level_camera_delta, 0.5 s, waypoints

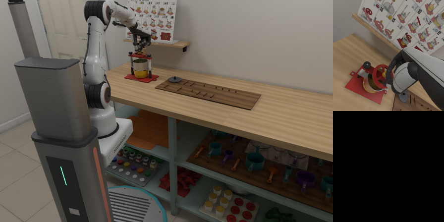R -191 445 1686, 2 100 2, 52 -3 86, 0, tips 25 56 154, 27 74 156, 9 62 101, -14 57 90, -30 56 81. Base. Camera 1495, -1 48 88, 100 3 0

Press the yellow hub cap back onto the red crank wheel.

R500507500500500500500t500502499i500498499m500501496r500501496l500501497 B500500501
